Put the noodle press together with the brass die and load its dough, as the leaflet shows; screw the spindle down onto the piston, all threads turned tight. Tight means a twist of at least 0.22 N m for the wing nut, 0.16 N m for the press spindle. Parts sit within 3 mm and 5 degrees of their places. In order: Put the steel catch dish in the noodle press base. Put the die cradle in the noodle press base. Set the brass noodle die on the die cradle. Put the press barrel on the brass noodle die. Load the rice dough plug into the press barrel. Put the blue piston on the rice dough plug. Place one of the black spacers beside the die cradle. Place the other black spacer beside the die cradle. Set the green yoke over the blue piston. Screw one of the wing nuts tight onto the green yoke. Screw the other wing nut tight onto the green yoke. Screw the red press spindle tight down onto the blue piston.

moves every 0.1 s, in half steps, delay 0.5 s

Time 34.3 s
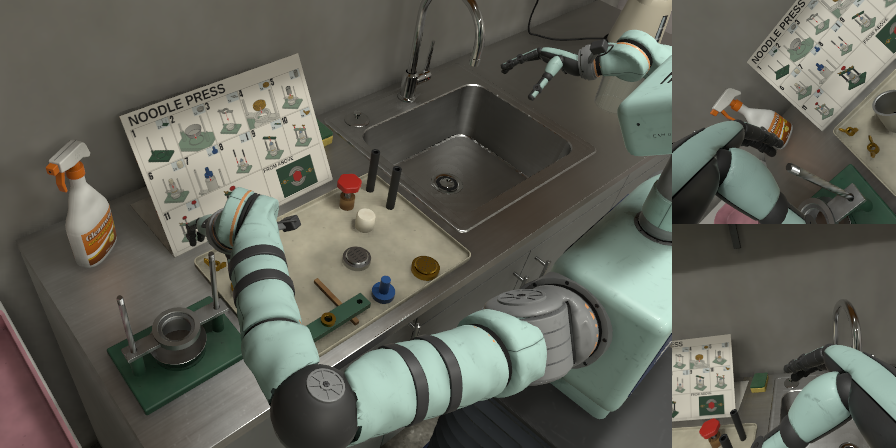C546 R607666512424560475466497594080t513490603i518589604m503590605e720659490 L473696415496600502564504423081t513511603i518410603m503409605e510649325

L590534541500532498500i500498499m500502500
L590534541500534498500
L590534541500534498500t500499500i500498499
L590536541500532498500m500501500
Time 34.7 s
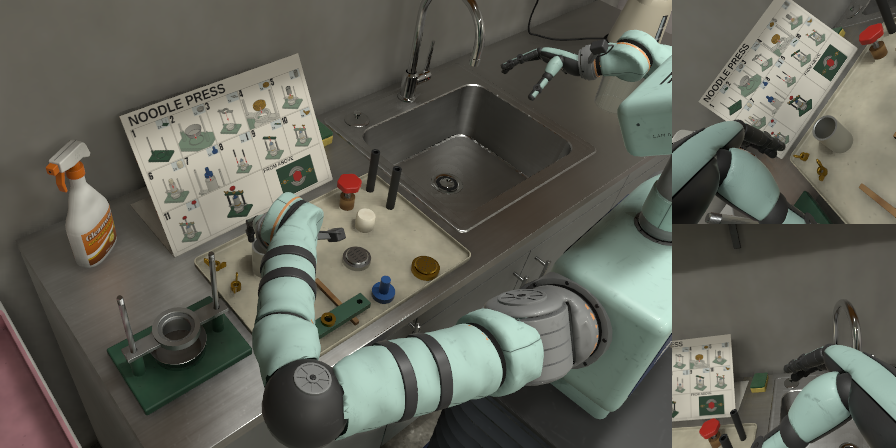C546 R607666512424560475466497594080t513490603i518589604m503590605e720659490 L493704425497600501543503410081t513508604i518414605m503411605e507653328

L590534541500532498500t500498500i500498499m500501500
L588534541500532500500
L588534541500532500500i500498499m500502500
L590534541500532498500t500499501i500497499
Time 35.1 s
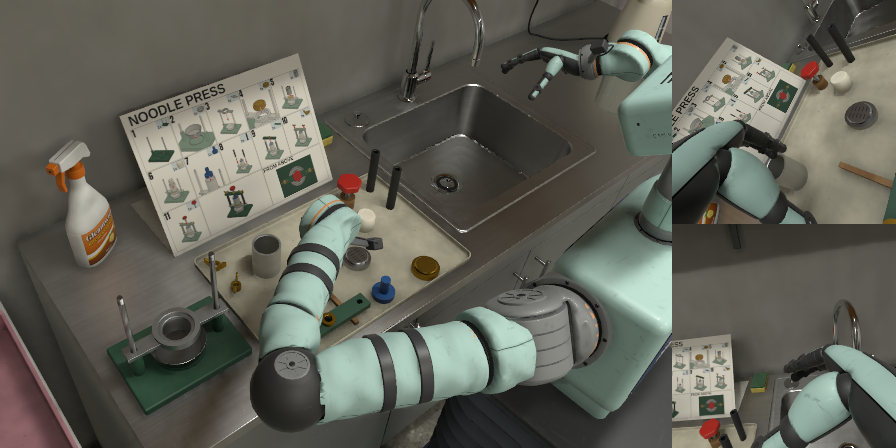C546 R607666512424560475466497594080t513490603i518589604m503590605e720659490 L516713435498600501516501401081t513508604i518417606m503413605e502663340

L590534541500532498500m500502500
L588534539500532498500i500496498
L588534539500530498500t500498500i500497499m500502500
L586532539502530498500t500498500i500496499
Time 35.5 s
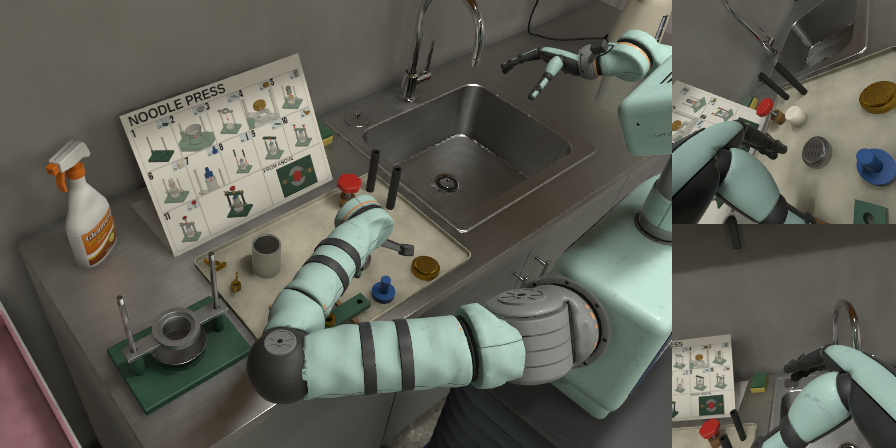C546 R607666512424560475466497594080t513490603i518589604m503590605e720659490 L534721444498600501494501400078t513507604i517418606m503414605e501672351

L579530535502528500500t500492501i501500500m500503500
L558526525500522500500t500499500i500499499m500501500
L538520517500514500500t500496501m500502500
L520518506502508500500t500503499m500499500
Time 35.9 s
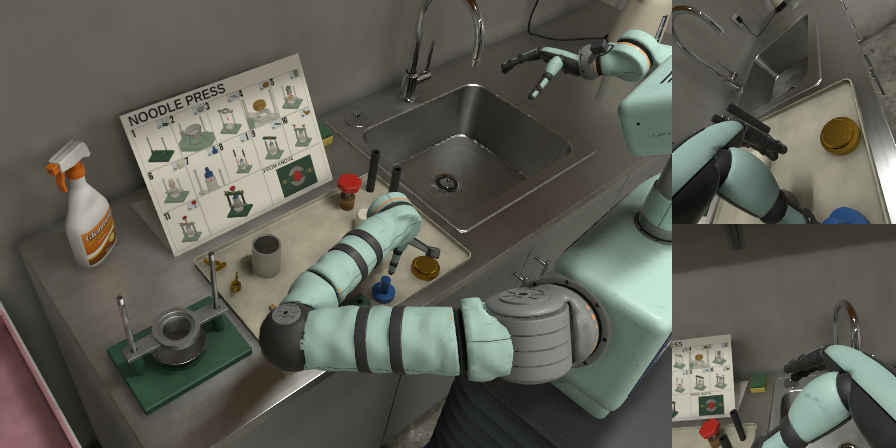C546 R607666512424560475466497594080t513490603i518589604m503590605e720659490 L554729453499600500470500405076t513506605i517418606m503416605e503682369

L508516500
hold
L499500496
hold
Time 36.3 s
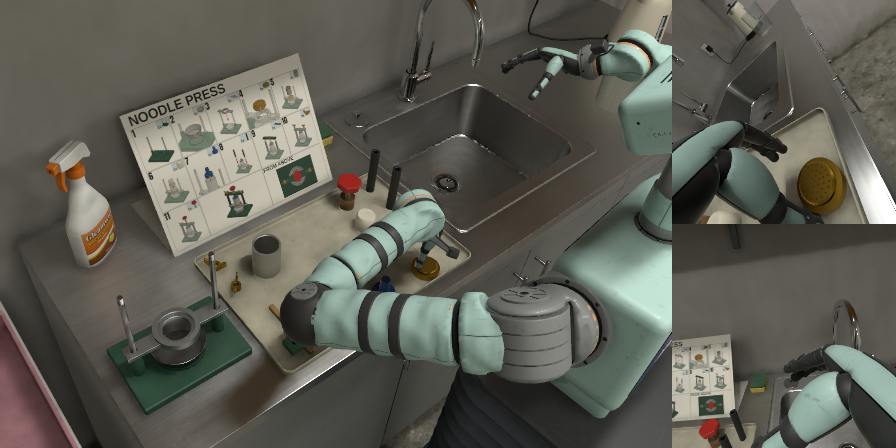C546 R607666512424560475466497594080t513490603i518589604m503590605e720659490 L569736460499600499452499412071t513501605i518418606m503418605e509690384

hold
hold
hold
L499498496
